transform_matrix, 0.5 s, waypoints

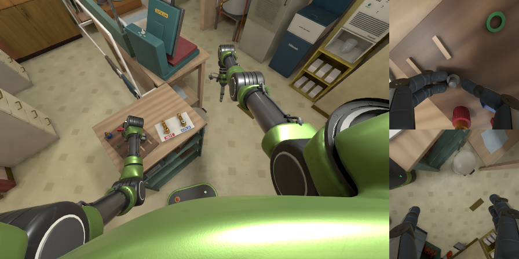R 689 -327 167, 10 -2 -100, 97 -21 10, 126, tips 0 -75 146, 12 74 147, -12 74 147. L 525 252 16, -1 -7 -100, 11 99 -7, 22, tips 0 20 129, 12 -19 130, -12 -19 130. Base. Camera 96 -15 919, 42 -10 -90, -23 -97 0
right matrix: 0.207 0.974 0.097 0.689 0.978 -0.206 -0.017 -0.327 0.003 0.098 -0.995 0.167; gripper: 0.126; thumb: 0.000 -0.075 0.146; index: 0.012 0.074 0.147; middle: -0.012 0.074 0.147
left matrix: -0.994 0.106 -0.010 0.525 0.106 0.992 -0.072 0.252 0.002 -0.073 -0.997 0.016; gripper: 0.022; thumb: 0.000 0.020 0.129; index: 0.012 -0.019 0.130; middle: -0.012 -0.019 0.130
base: 0.000 0.000 0.000

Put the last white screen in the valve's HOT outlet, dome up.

left matrix: -0.994 0.106 -0.010 0.524 0.106 0.992 -0.072 0.253 0.002 -0.073 -0.997 0.016; gripper: 0.014; thumb: 0.000 0.015 0.129; index: 0.012 -0.014 0.131; middle: -0.012 -0.015 0.130
